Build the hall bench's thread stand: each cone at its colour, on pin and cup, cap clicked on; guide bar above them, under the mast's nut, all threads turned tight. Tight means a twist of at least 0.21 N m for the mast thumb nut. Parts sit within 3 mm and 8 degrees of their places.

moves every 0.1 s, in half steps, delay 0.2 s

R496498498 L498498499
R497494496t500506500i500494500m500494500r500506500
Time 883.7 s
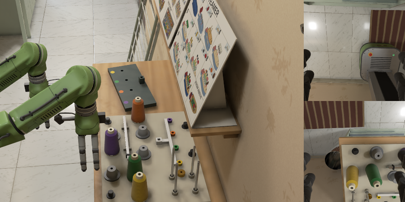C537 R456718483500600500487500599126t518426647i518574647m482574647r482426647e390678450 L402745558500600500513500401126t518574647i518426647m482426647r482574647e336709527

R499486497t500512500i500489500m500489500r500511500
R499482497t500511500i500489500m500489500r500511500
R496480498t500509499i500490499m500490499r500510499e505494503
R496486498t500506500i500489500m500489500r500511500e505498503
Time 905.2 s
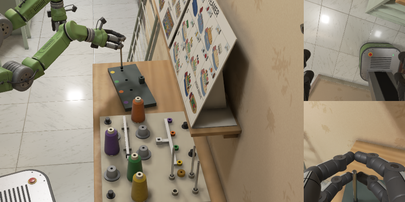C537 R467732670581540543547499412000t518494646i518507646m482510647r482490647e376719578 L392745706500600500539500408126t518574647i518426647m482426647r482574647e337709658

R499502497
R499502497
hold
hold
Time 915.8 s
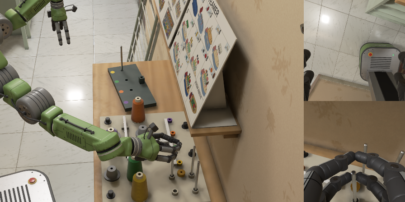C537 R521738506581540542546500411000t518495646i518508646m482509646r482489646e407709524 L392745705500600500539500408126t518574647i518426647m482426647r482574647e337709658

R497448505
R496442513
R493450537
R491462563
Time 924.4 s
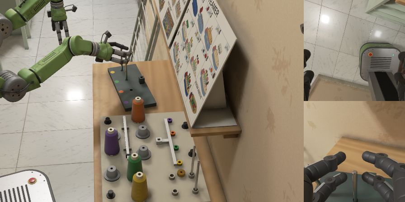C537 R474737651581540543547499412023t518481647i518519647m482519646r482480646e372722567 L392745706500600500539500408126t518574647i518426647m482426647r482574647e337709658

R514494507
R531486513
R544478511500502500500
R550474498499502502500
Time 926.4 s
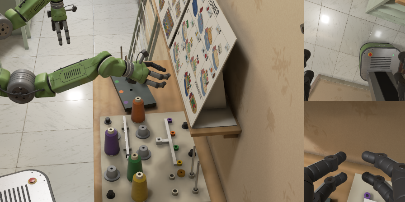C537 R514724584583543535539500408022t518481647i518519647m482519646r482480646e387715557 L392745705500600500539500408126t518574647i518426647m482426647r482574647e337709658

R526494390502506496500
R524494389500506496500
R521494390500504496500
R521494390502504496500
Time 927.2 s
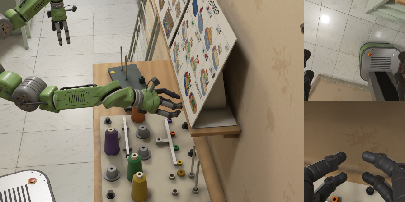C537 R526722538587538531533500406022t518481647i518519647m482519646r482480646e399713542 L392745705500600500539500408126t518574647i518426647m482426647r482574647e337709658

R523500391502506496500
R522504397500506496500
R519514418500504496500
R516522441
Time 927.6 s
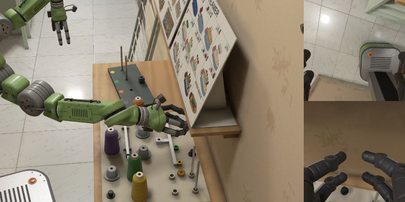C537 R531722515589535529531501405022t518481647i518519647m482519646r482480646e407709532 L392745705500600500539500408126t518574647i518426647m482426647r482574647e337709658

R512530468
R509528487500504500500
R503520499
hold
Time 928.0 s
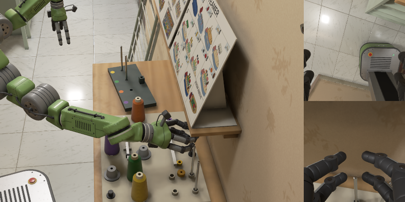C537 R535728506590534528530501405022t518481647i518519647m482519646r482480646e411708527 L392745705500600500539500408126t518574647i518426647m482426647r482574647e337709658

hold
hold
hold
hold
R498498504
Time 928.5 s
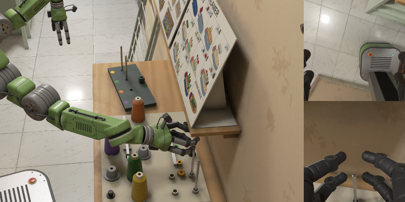C537 R535729507590534528529501404022t518481647i518519647m482519646r482480646e411709527 L392745705500600500539500408126t518574647i518426647m482426647r482574647e337709658

R497496505
hold
hold
hold
R504510502499498497500
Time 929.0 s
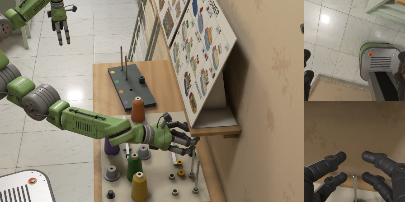C537 R535729507590535527529500404022t518481647i518519647m482519646r482480646e411709527 L392745705500600500539500408126t518574647i518426647m482426647r482574647e337709658

R511522505
R513532506
R511532505
R507526504
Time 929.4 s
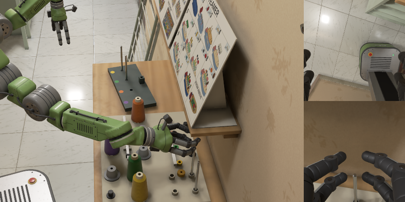C537 R536732508590534528530500405022t518481647i518519647m482519646r482480646e413709527 L392745705500600500539500408126t518574647i518426647m482426647r482574647e337709658

R505518503
R501508503
hold
hold
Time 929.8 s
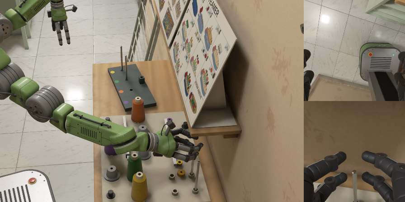C537 R539737508590534528530500405022t518481647i518519647m482519646r482480646e414710527 L392745705500600500539500408126t518574647i518426647m482426647r482574647e337709658

Rt500504500i500497500m500498501r500502501
R497498501t500506500i500495500m500496501r500504501
Rt500506500i500494500m500495500r500505500
Rt500506500i500494500m500494500r500506500
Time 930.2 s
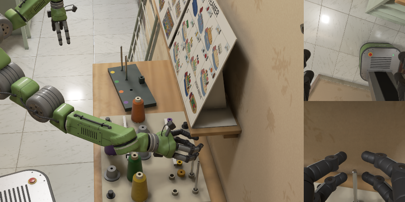C537 R539738508590534528530500405017t518484647i518517647m482518647r482481647e414710527 L392745705500600500539500408126t518574647i518426647m482426647r482574647e337709658

Rt500506500i500494500m500494500r500506500
Rt500506500i500494500m500494500r500506500
Rt500506500i500494500m500494500r500506500
Ri500494500m500494500r500506500
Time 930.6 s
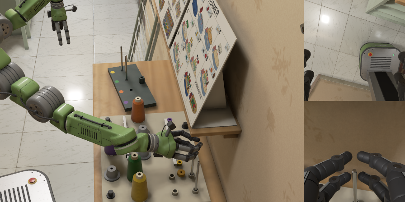C537 R539738508590534528530500405003t518492647i518510647m482511647r482488647e414710527 L392745705500600500539500408126t518574647i518426647m482426647r482574647e337709658

Rt500504498i500494497m500493497r500507497
Rt500514491i500479487m500477487r500523487
Rt500509495i500487493m500485492r500515492
Rt500502499i500497499m500495498r500505498
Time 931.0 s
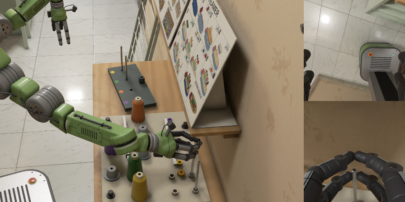C537 R539738508590534528530500405000t518495646i518506646m482509647r482490647e414710527 L392745705500600500539500408126t518574647i518426647m482426647r482574647e337709658

Rt500501499i500498499
R497494501t500501499m500495498r500505498
R497480501
R496462503
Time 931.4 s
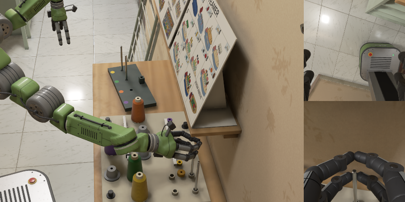C537 R539738508590534528530500405000t518494646i518507646m482510647r482490647e414710527 L392745705500600500539500408126t518574647i518426647m482426647r482574647e337709658

R490450506
R485446513
R478452531
R472464555
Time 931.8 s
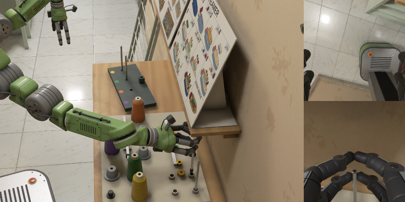C537 R537729509590534528530500405000t518494646i518507646m482510647r482490647e412709528 L392745705500600500539500408126t518574647i518426647m482426647r482574647e337709658

R471476580
R470480595500500500500
R472486605500502500500
R473488607
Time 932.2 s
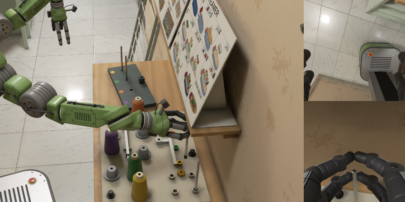C537 R532724524590534528529500404000t518494646i518507646m482510647r482490647e405712537 L392745705500600500539500408126t518574647i518426647m482426647r482574647e337709658

R475490608
R477492609
R479494610501500498500
R477494609
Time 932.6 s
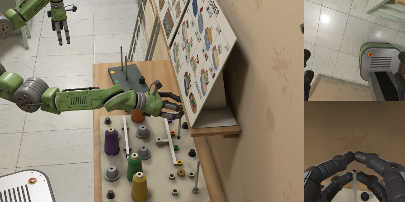C537 R527722546590534526528500404000t518494646i518507646m482510647r482490647e396715547 L392745705500600500539500408126t518574647i518426647m482426647r482574647e337709658

R475494608500500500500
R473494607
R469494607
R465496606
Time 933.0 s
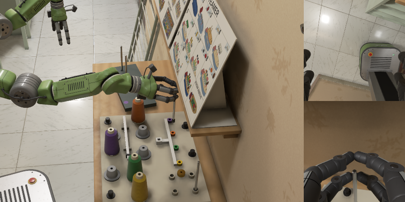C537 R522721569590534526528499404000t518494646i518507646m482510647r482490647e390716554 L392745705500600500539500408126t518574647i518426647m482426647r482574647e337709658

R460498603
R454498600
R447500597
R442500594
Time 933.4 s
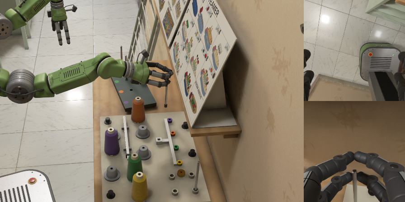C537 R515721590590534526528499404000t518494646i518507646m482510647r482490647e384716560 L392745705500600500539500408126t518574647i518426647m482426647r482574647e337709658

R436502589t500503499i500496499
R431504584
R428504582500496500500
R425506579i500496498
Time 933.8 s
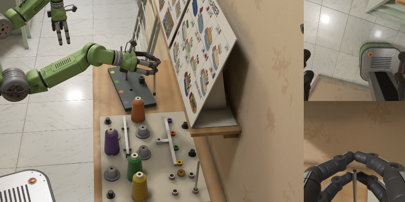C537 R502721609591534526528499404000t518494646i518507646m482510647r482490647e376717562 L392745705500600500539500408126t518574647i518426647m482426647r482574647e337709658

R428510572502496501500
R433516563502496501500i500497498
R443522552t500502499
R455526540500498500500
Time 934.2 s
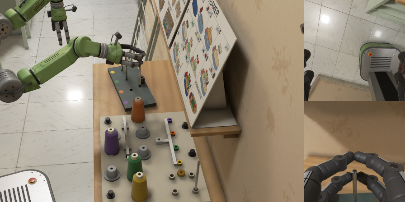C537 R487724625590534528530500405000t518494646i518507646m482510647r482490647e370719562 L392745706500600500539500408126t518574647i518426647m482426647r482574647e337709658

R470524530
R480524517500498500500
R489518508
R492514503
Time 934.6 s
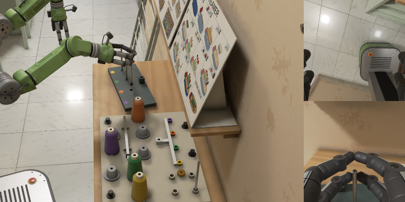C537 R480729632590534529531500405000t518494646i518507646m482510647r482490647e368721561 L392745706500600500539500408126t518574647i518426647m482426647r482574647e337709658

R496506500
hold
Rt500503499i500496499
hold
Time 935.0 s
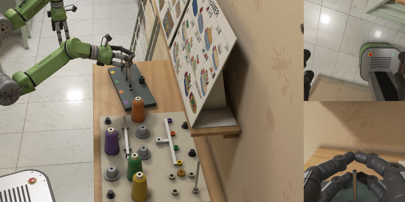C537 R479731632589534529531500405000t518494646i518507646m482510647r482490647e368721561 L392745706500600500539500408126t518574647i518426647m482426647r482574647e337709658

hold
hold
R499498497
R500500496t500502499
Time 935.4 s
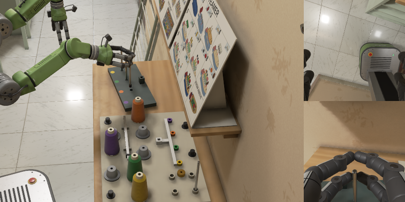C537 R479731632589534529531500405000t518494646i518507646m482510647r482490647e368721561 L392745706500600500539500408126t518574647i518426647m482426647r482574647e337709658

hold
hold
hold
R499500497
R499502497
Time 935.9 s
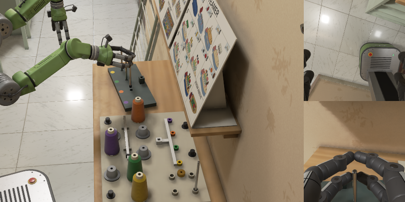C537 R480731632589534529531500405000t518494646i518507646m482510647r482490647e368721561 L392745706500600500539500408126t518574647i518426647m482426647r482574647e337709658

R499504497
R501506498
R501506498
R501504498
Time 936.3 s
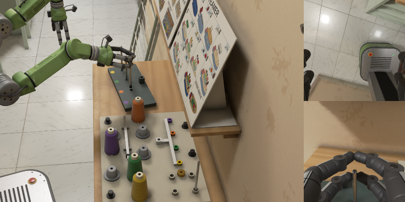C537 R480732632589534529531500405000t518494646i518507646m482510647r482490647e368722561 L392745706500600500539500408126t518574647i518426647m482426647r482574647e337709658

R498502499
Ri500497499
hold
hold
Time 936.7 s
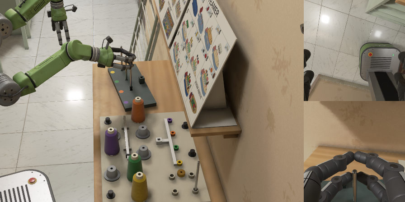C537 R480733632589534529531500405000t518494646i518507646m482510647r482490647e368722561 L392745706500600500539500408126t518574647i518426647m482426647r482574647e337709658

R499498497i500497498
hold
R499500497
R498506499
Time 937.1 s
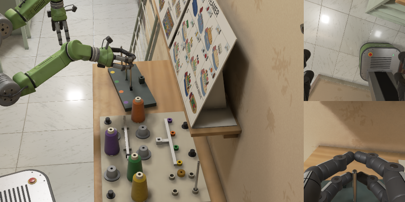C537 R480733632589534529531500405000t518494646i518507646m482510647r482490647e368722561 L392745706500600500539500408126t518574647i518426647m482426647r482574647e337709658

R498508499
R498508499
Rt500503499i500496499
hold
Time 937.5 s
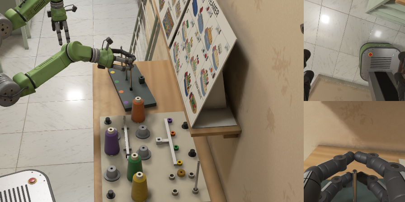C537 R480735632589534529531500405000t518494646i518507646m482510647r482490647e368723561 L392745706500600500539500408126t518574647i518426647m482426647r482574647e337709658

hold
R497504496
R497510496
R499512497t500502499
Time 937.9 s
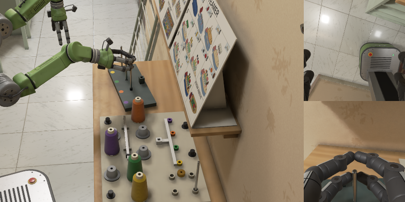C537 R480735632589534529531500405000t518494646i518507646m482510647r482490647e368723561 L392745706500600500539500408126t518574647i518426647m482426647r482574647e337709658

R498510499
R498506499t500498499i500501499m500498498r500502498
Rt500491500i500508500m500505499r500495499
Rt500488501i500512501m500509500r500491500
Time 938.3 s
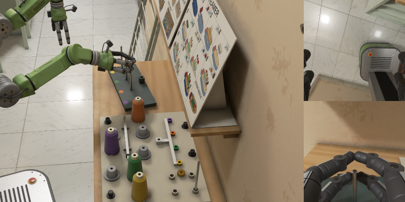C537 R480738631589534529531500405000t518494646i518507646m482510647r482490647e367723561 L392745706500600500539500408126t518574647i518426647m482426647r482574647e337709658

Rt500489501i500511501m500509500r500491501
hold
hold
Rm500501500r500499500
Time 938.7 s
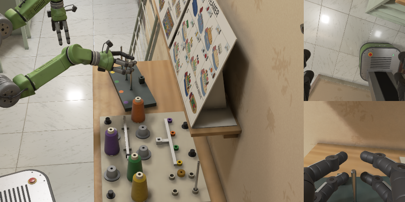C537 R480737631589534529531500405022t518481647i518519647m482519646r482481647e367723561 L392745706500600500539500408126t518574647i518426647m482426647r482574647e337709658

hold
hold
hold
hold
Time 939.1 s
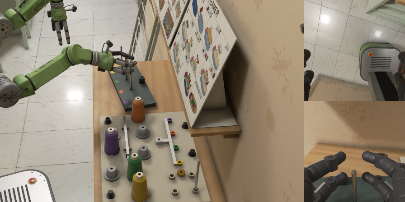C537 R480737631589534529531500405023t518480647i518520647m482520646r482481647e367723561 L392745706500600500539500408126t518574647i518426647m482426647r482574647e337709658

hold
R516494504
R534488508
R551480510
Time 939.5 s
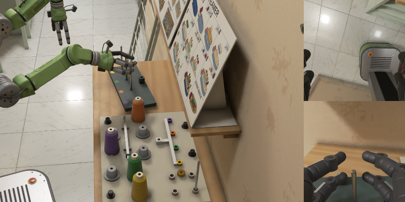C537 R481737632589534529531500405023t518480647i518520647m482520646r482480647e368723562 L392745705500600500539500408126t518574647i518426647m482426647r482574647e337709658

R559476503
R560470483499502502500e538478519
R555470458498504504500e528476507
R553472430498504504500
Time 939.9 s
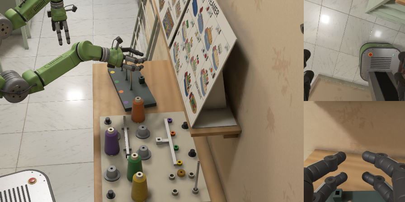C537 R493733632589534529531500405023t518480647i518520647m482520646r482480647e376721567 L392745706500600500539500408126t518574647i518426647m482426647r482574647e337709658

R551478411500504504500
R547482401500504504500
R545484397500504504500
R543488396498506504500
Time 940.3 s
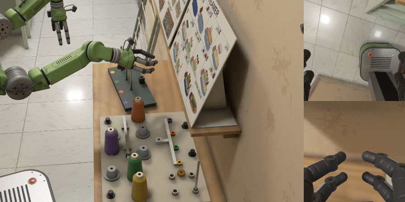C537 R504728616589537526528500404023t518480647i518520647m482520646r482480647e380717565 L392745705500600500539500408126t518574647i518426647m482426647r482574647e337709658

R540488397
R537488395499504502500
R533486394499504502500
R530484394499506502500
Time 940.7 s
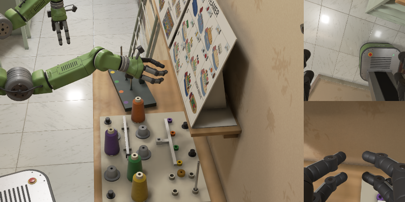C537 R513726594589539524526500403023t518480647i518520647m482520646r482480647e383715561 L392745706500600500539500408126t518574647i518426647m482426647r482574647e337709658

R527486393499506502500
R525488392
R523490391500504500500
R522492393501506498500
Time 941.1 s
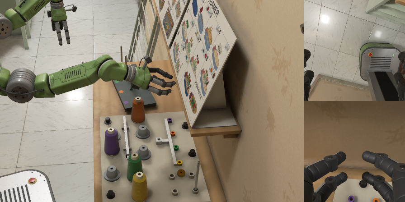C537 R519724572589540521523500403023t518480647i518520647m482520646r482480647e388714556 L392745705500600500539500408126t518574647i518426647m482426647r482574647e337709658

R520492389
R517492390499504497500
R517494390499504497500
R517496390500506496500
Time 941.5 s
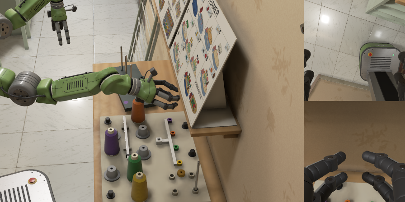C537 R524722549590539519520500402023t518480647i518520647m482520646r482480647e393713550 L392745705500600500539500408126t518574647i518426647m482426647r482574647e337709658

R517496390
R517496390502504496500
R517494390502504496500
R519496391499506497500
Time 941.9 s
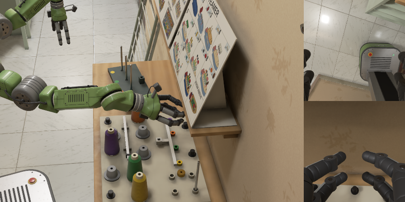C537 R528722527591537517518500402023t518480647i518520647m482520646r482480647e399711542 L392745705500600500539500408126t518574647i518426647m482426647r482574647e337709658

R518496393499506497500
R520498394
R519502400500504496500
R518510420
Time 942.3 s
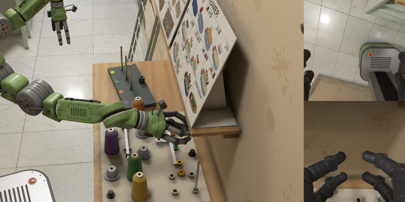C537 R533721504592536514515500401023t518480647i518520647m482520646r482480647e407708531 L392745705500600500539500408126t518574647i518426647m482426647r482574647e337709658

R515522443501504498500
R512528468
R508530488
R504520497
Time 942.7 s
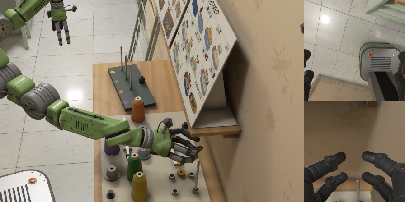C537 R537726490593534513514501401023t518480647i518520647m482520646r482480647e412705523 L392745705500600500539500408126t518574647i518426647m482426647r482574647e337709658

hold
hold
hold
hold
hold
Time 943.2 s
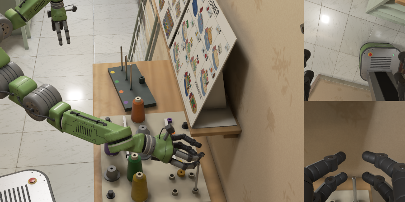C537 R537728490593534512513501401023t518480647i518520647m482520646r482480647e413705523 L392745705500600500539500408126t518574647i518426647m482426647r482574647e337709658

R496496504
hold
hold
hold
R503510504498500499500
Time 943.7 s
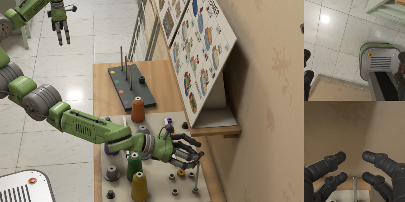C537 R537728490593534512513501401023t518480647i518520647m482520646r482480647e413705523 L392745705500600500539500408126t518574647i518426647m482426647r482574647e337709658

R507524504
R512532504
R510532503
R507528504
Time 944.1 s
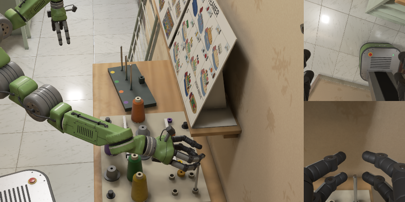C537 R539733491593534512513500401023t518480647i518520647m482520646r482480647e414706523 L392745705500600500539500408126t518574647i518426647m482426647r482574647e337709658

R504520502
R502508501
hold
hold
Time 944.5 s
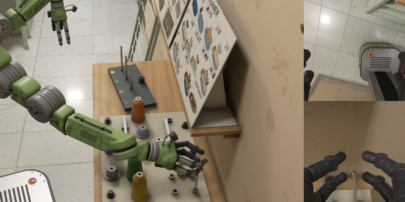C537 R541738491593534512513500401023t518480647i518520647m482520646r482480647e416707522 L392745705500600500539500408126t518574647i518426647m482426647r482574647e337709658

Rt500503500i500497500m500498500r500503500
Rt500505500i500495500m500495500r500506500
Rt500505500i500495500
Rt500505500i500495500m500495500r500506500
Rt500505500i500495500m500495500r500506500
